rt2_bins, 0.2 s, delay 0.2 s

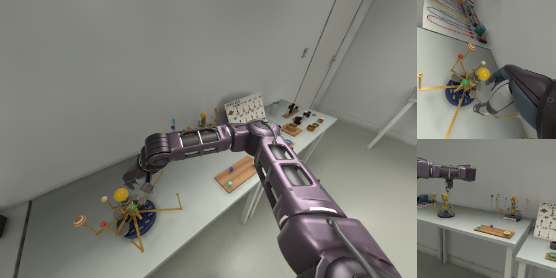R 446 69 231, 1 0 -100, 52 85 1, 32, tips 13 8 105, 13 70 106, 5 37 62, -8 34 55, -18 33 50. Base. Camera 131 -34 639, 72 -29 -63, -38 -93 0

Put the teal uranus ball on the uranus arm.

0 130 92 124 128 128 128 152 128 128 128 128 128 128 128 128 128 128 128 128 128 128 128 128 128 128
